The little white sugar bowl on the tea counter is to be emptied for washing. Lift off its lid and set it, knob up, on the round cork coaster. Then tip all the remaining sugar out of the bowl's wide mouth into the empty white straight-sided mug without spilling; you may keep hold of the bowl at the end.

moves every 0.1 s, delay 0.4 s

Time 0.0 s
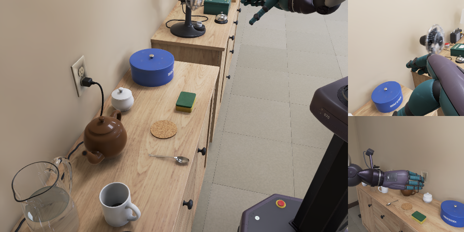C540 R566592495417555507488470594096t515488623i521606624m504606625r487607622l472604602e626505414

hold
Rm500498500
Ri498500500m500481499r500489501l500498501
Ri496500500m500456485r500458494l502476507
Ri495500500m502445462r502437467l506446496
Rm502458456r503449447l507439468
Ri498500500m502482469r502476456l505461455
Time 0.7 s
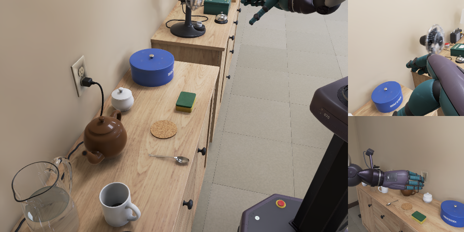C540 R566592495417555507488470595096t515488623i521606624m504601625r487604622l472604603e626505414

Rr501496479l501489465
Rm500499494l500501483
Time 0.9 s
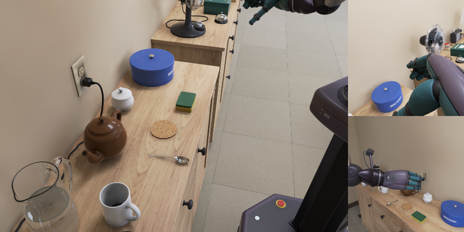C540 R566592495417555507488470595081t515488623i517606624m504562610r488563614l474577609e626505414

Rt500501500i500499500m500500495r500501495
R496502500500499499500t500511501i500489501r500501496l501500497
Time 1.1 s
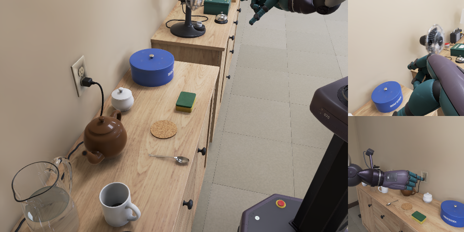C540 R566592495417555507488470595071t515488623i516604624m506544582r490540574l479538577e626505414

R489506499499497499500t500514501i500488501
R477512498496495498500t500515501i500485501
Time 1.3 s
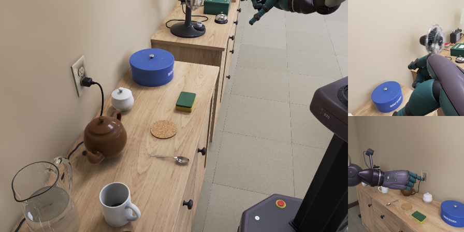C540 R566592495417555507488470595072t515488623i516605624m506544578r490539570l478539563e626505414

R465518498492493497500t500513500i500486500
R457522498486493496500t500513500i500487500
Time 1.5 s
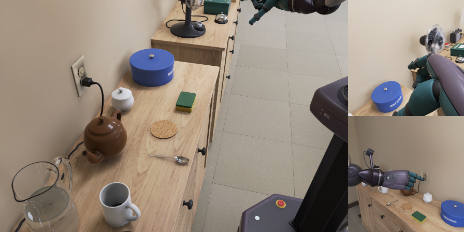C540 R566592495417556507488470594067t515491624i516601625m506544575r490540567l479539560e626505414

R453524498482493495500t500507500i500495500l500500499
R454523498478495493500t501521498i501482498m500500497r500500497l500500498
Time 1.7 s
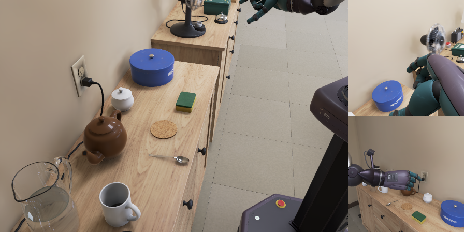C540 R563593495417556505485471595052t515501624i516592625m506544574r490540566l479539560e624506415

R455522498477496492500t500503500i500497500m501500500r500500499l500500499
R456522498477497489500t500510499i500488499m500500499
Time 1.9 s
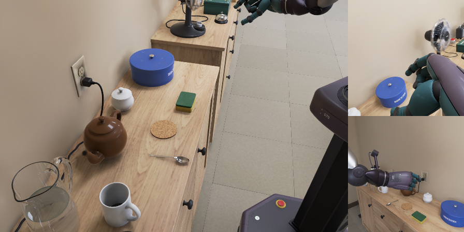C540 R557596495419558498481477595039t515509624i516583625m506544574r490540566l479539560e621506419

R455523498478499487500t499493501i499507501m500500502r500500501l500500501
R452524497481502485500r500500501
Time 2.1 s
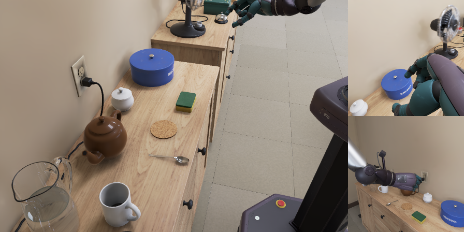C540 R550600494421560488477488597031t515515624i516578625m506544574r490540566l479539559e618507422

R449525496484505483500m500500501
R446526496488508483500t500498500
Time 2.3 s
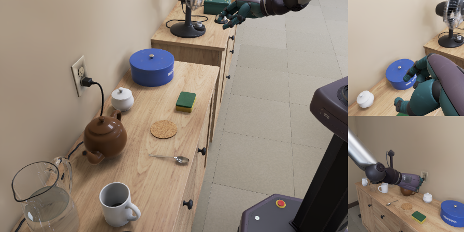C540 R543604493424561479475502597023t515520624i516573625m506544573r490540565l479539559e615508425

R444527495493511483500
R442528494498513484500
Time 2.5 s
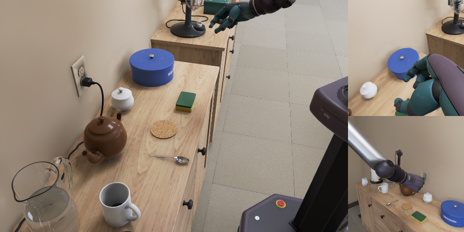C540 R536608492429564471475515596027t515518625i515576625m506544574r490540566l479539559e611510428

R439530492504515487500
R437532491509516491500
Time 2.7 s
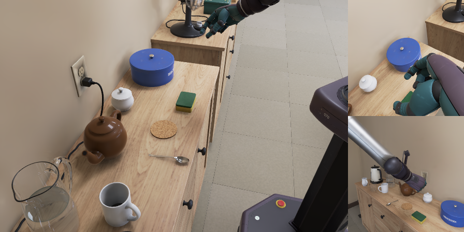C540 R528612492434568468479525595031t515515625i515578626m506544574r490540566l479539559e606512429

R436533490513515496500
R436534490515513501500
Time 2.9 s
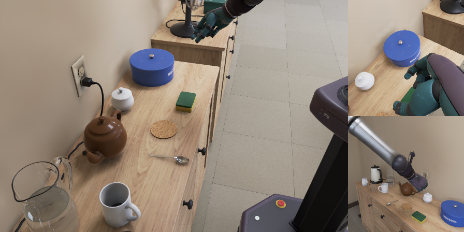C540 R519617491439573470488529595030t515516625i515578626m506544574r490540566l479539559e597515428

R437536490515510507500
R439539491514507511500
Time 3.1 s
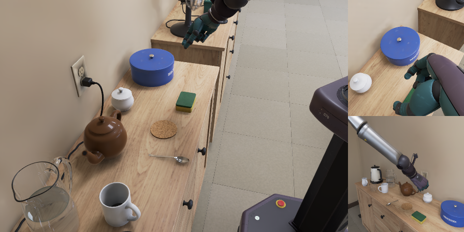C540 R510622490442578477497527596030t515516625i515578626m506544574r490540566l479539559e584520421

R441543493513505515500
R445545495511502516500
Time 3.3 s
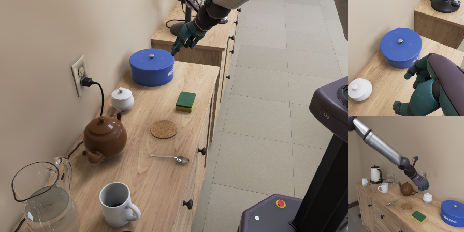C540 R500628489442580487504519598030t515516625i515578626m506544574r490540566l479539559e572528412

R452545497508500514500
R460542499506498511500
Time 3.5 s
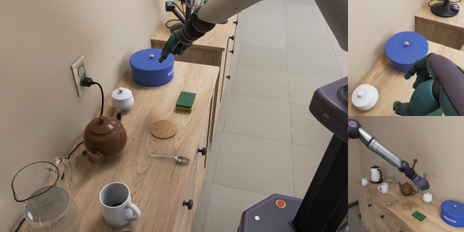C540 R489633488438578496508512599030t515516625i515578626m506544574r490540566l479539559e564537407

R470535500504497507500
R479527501503497504500
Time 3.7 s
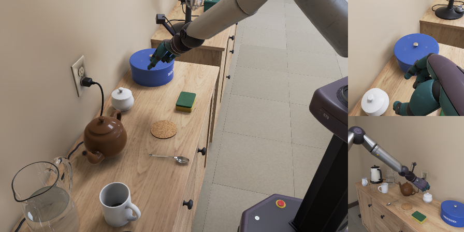C540 R480640487432573502508506600030t515516625i515578626m506544574r490540566l479539559e558544409

hold
hold
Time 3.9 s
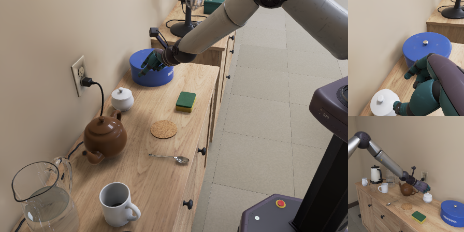C540 R472647487427568504507502600030t515516625i515578626m506544574r490540566l479539559e555550414

R500502501
hold
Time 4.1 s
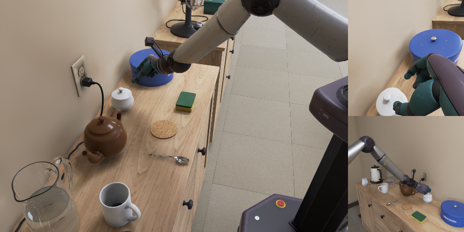C540 R468652486425566503505500600030t515516625i515578626m506544574r490540566l479539559e552555417

hold
hold
